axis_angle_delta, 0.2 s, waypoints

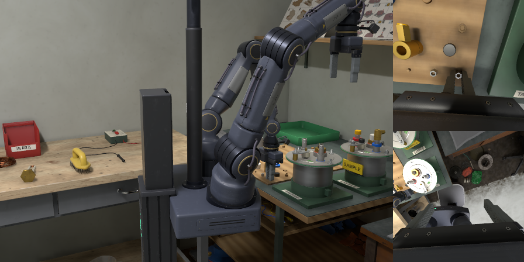R 413 -162 495, 0 0 -100, 0 -100 0, 110. L 345 241 22, 0 0 -100, 27 -96 0, 12. Base. Camera -293 -1360 655, 19 95 -25, 98 -20 -1

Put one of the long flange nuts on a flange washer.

right position: 0.0 0.0 0.0; rotation: 0.12 -0.99 0.06 0.1
left position: 0.1 -0.1 1.9; gripper: 0.0
base: 0.0 0.0 0.0
